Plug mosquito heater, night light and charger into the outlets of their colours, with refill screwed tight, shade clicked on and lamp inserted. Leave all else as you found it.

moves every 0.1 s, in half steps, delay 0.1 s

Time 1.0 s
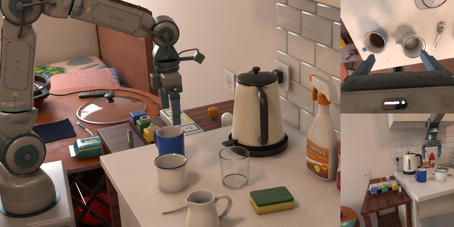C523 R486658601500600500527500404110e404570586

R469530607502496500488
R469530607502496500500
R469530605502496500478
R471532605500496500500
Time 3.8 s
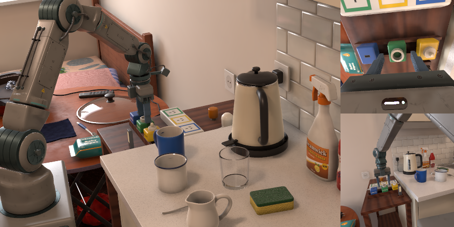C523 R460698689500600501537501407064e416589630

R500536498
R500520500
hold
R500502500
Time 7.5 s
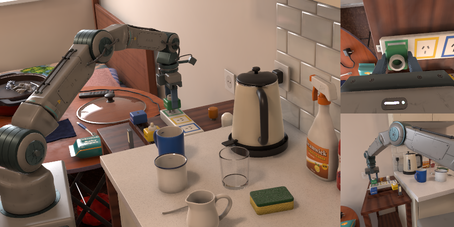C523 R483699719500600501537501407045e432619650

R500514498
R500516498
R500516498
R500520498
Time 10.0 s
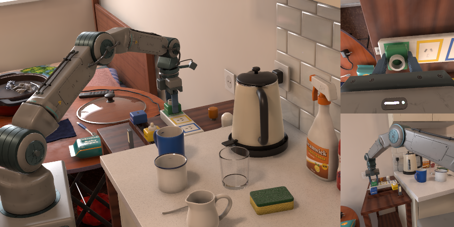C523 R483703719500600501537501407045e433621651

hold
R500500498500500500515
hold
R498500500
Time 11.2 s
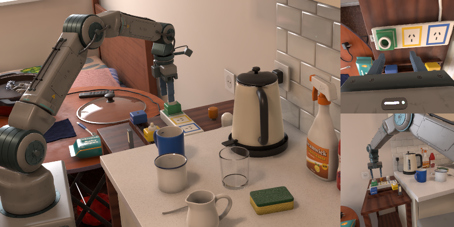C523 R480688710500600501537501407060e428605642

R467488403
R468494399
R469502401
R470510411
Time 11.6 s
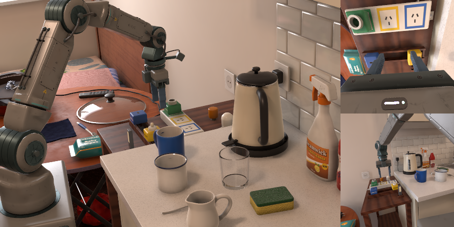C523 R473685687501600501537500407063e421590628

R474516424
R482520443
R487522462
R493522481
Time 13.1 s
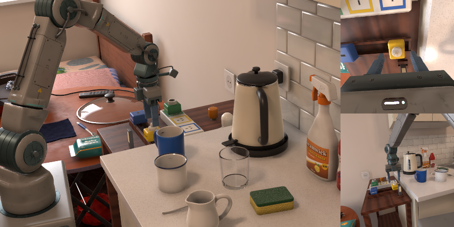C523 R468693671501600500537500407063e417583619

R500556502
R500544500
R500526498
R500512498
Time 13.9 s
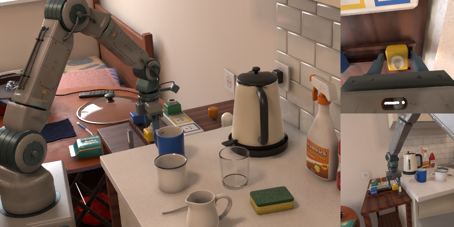C523 R467705671500600500537500407063e422587624

R500498500500500500460
R500498500500500500490
R500498500500500500490
R500496498500500500490
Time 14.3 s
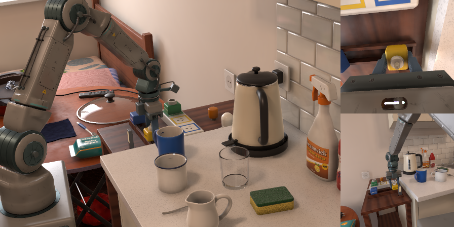C523 R467705671499600501537501407045e422587624

R502486500
R503462505
R509440511
R528436534
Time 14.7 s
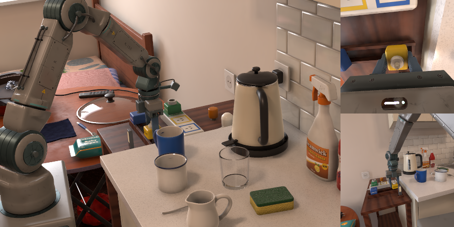C523 R468702672499600501537501407045e421586623

R550444562
R564464580
R567484586
R565502584
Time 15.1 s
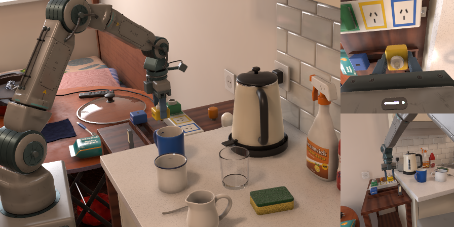C523 R476690683499600500537500407045e424590626

R562514577
R548522559
R533526541
R515524520
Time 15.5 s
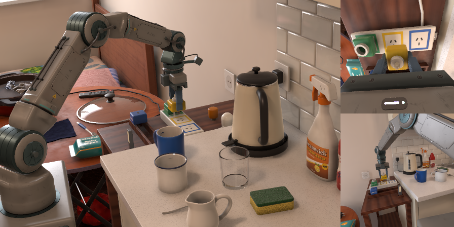C523 R489692698499600500537500407045e433604637

R505520507
R500512500
R500506500
hold
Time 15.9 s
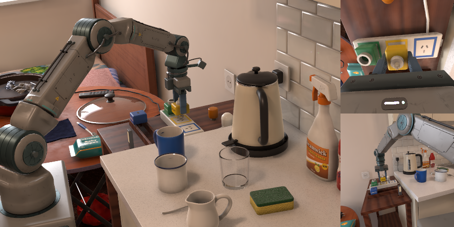C523 R491697701499600501537501407045e435608640

hold
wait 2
R498504500
R498508500500502502500
R498510500
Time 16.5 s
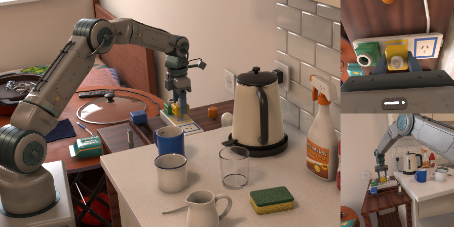C523 R491697701499600501537501407045e435608640

R500510500500500500500
R498510500
R500512500
R500512500
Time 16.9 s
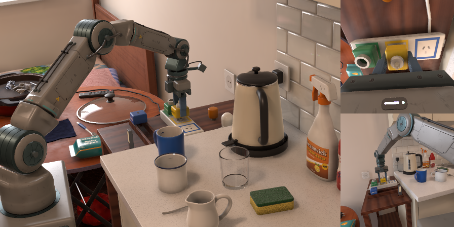C523 R490699701499600500537501407045e436609640

R500514500
R500516500
R500520500
R500522500
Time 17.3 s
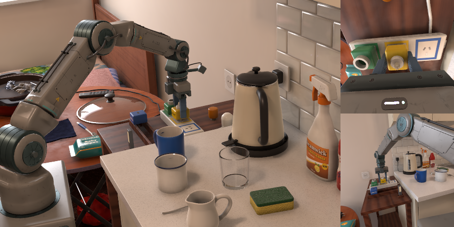C523 R491701701499600501537501407045e436610640

R500522500
R500524500
R500528500
R500532500
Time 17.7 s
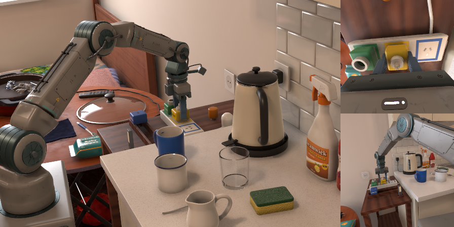C523 R491702701499600501537501407045e436610641

R500536500
R500540500
R500542500
R500542500
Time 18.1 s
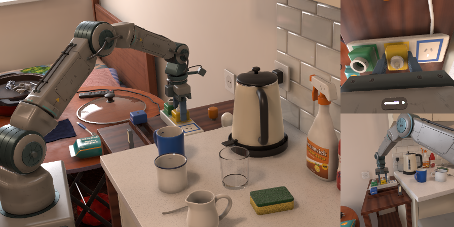C523 R491703701500600501537501407045e436611641

R500546500
R500552500
R502504502
hold
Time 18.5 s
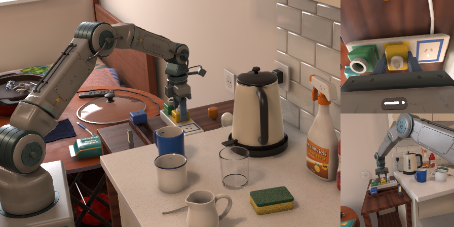C523 R491703701500600501537501407045e437611641

hold
hold
hold
hold
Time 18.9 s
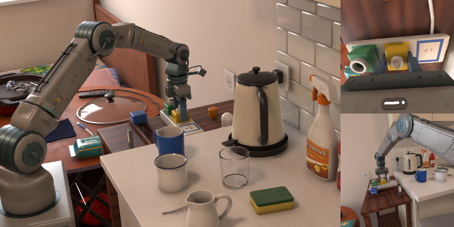C523 R491703701499600500537501407045e436611641

R500500500
R500498500
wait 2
R500500500500500500515
R500502500
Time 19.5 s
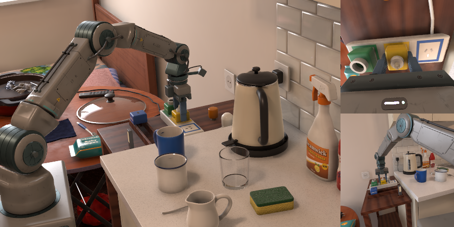C523 R491703701499600500537501407045e436610641

R500498500
R498492500
R498472500
R492452501
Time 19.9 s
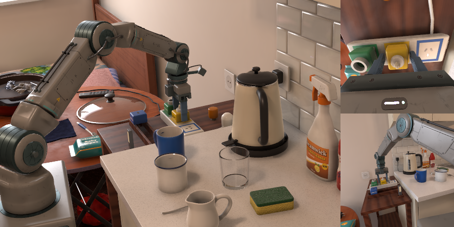C523 R490702701499600500537501407060e436610641

R469438504
R442436510
R417450515
R407470515500500500503
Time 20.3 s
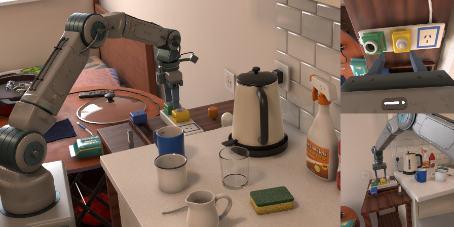C523 R482690703499600501537501407060e431604638

R401490516
R401504516
R413518514
R430530512
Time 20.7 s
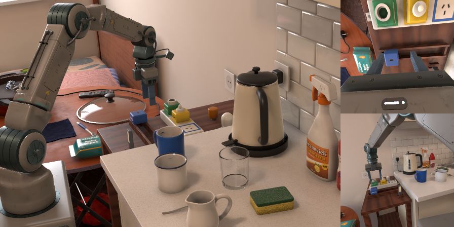C523 R462688706500600501537501407063e420596637

R454536508
R475534505
R492526501
R496518499
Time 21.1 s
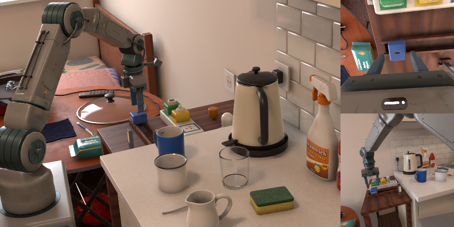C523 R453695707499600500537501407063e415595639

R498510500
R500506500
hold
hold
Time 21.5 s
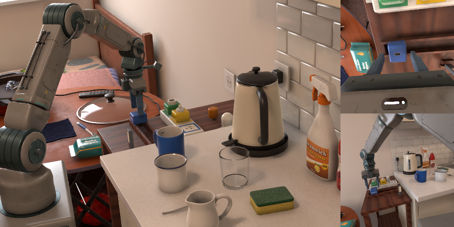C523 R453697707499600500537501407063e416596640

hold
R502502498
R502508498
R502524498500500498500
R500536500
R500534500
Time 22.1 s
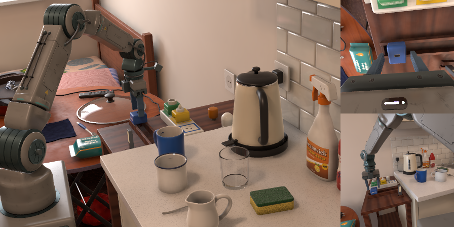C523 R453699707500600501537501407063e416597640

R500524500
R500512498
hold
R500500500
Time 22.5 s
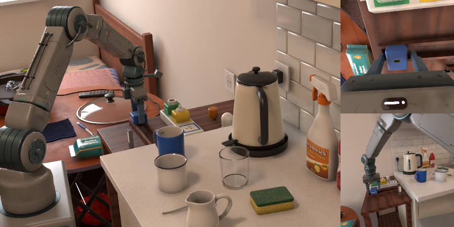C523 R453705707500600500537500407063e417599642

R500500500500500500460
R500500500500500500460
R500500500500500500460
R500500500500500500490
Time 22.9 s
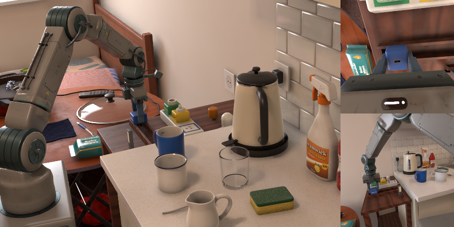C523 R453705707500600501537500407045e417599642

R500500500500500500490
R500496500500500500490
R500488500
R502466498
R511444493
R535430479
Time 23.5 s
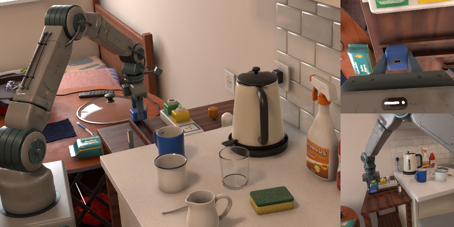C523 R454700707500600501537500407045e416598641

R559430466
R579442456
R586456451
R590468448
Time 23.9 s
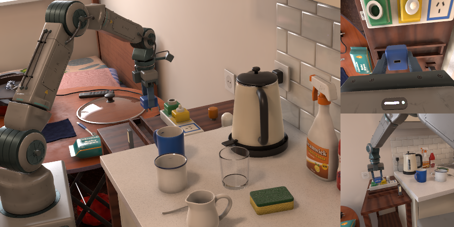C523 R467687700500600501537501407045e419593634

R592478448
R594492449
R594506449
R581526455
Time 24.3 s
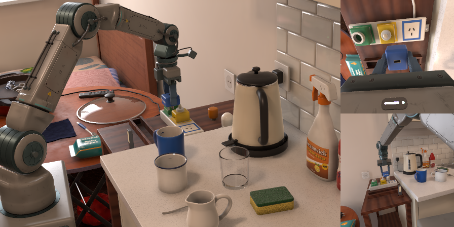C523 R486684690500600501537501407045e427594630

R566542463
R539550479
R518546490
R502534498
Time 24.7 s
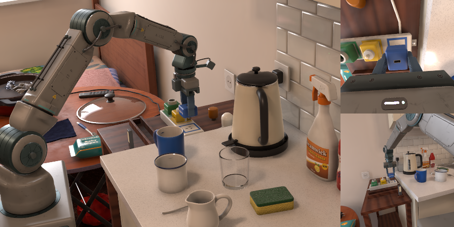C523 R498692683500600501537501407045e436599629

R500522498
R500510500
R500504500
hold
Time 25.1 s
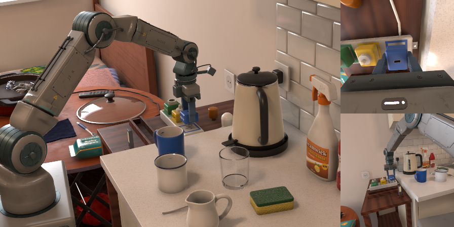C523 R498697683500600501537501407045e437601630

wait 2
R498500500
R498504500
R498508500
R498510498
R500510498
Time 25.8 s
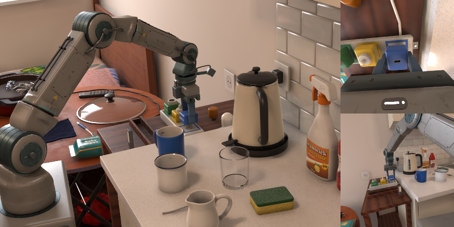C523 R498697683500600501537500407045e438601630

R500510500
R500512500
R500514500
R500516498
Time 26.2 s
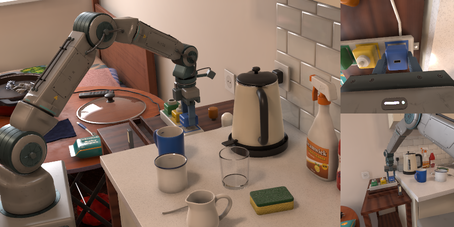C523 R498700683500600501537501407045e438602631

R500518498
R500520498
R500522500
R500522500
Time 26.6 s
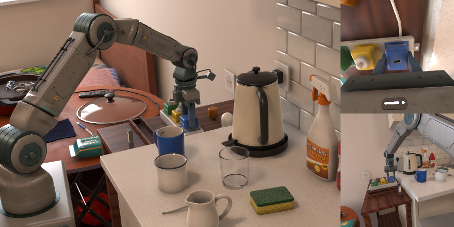C523 R498701683500600501537501407045e438603631

R500526500
R500530498
R500534498
R500538498
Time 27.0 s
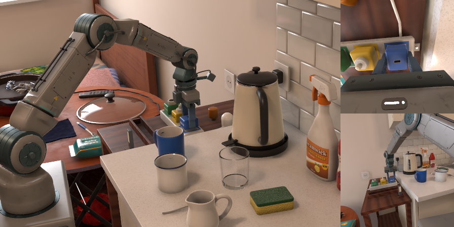C523 R498702683501600501537501407045e439603631

R500542500
R500546500
R500542500
R498548498
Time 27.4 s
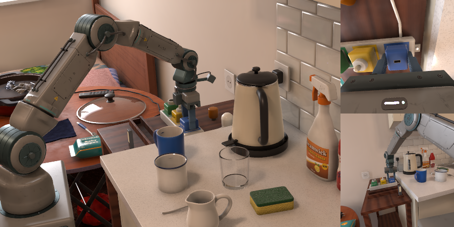C523 R498703683500600501537501407045e439604632

R504504503
R502504500
hold
hold
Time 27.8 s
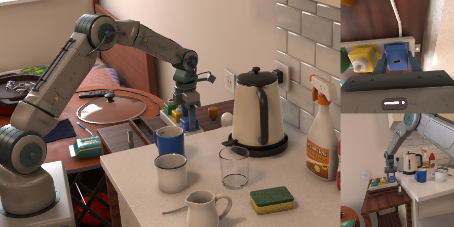C523 R498703683500600501537501407045e439603631

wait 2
R500500500
R500498500
R500496500
hold
